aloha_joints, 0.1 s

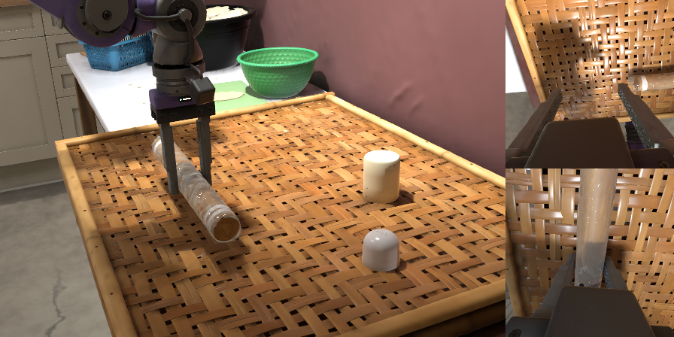R joints -5 25 122 -1 82 -84, 474 -128 85, 0 0 -100, 100 0 0, 37. L joints -4 21 98 -1 82 4, 518 136 209, 0 0 -100, 0 -100 0, 80. Torso joints 285. Camera 279 -922 434, 32 87 -38, 93 -36 -5
[-0.075, 0.371, 1.709, -0.010, 1.433, 0.075, 1.00, -0.095, 0.429, 2.121, -0.014, 1.433, -1.473, 0.46, 0.285]

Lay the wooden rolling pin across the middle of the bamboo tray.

[-0.074, 0.371, 1.710, -0.010, 1.433, 0.075, 1.00, -0.107, 0.529, 2.038, -0.016, 1.432, -1.461, 0.01, 0.285]
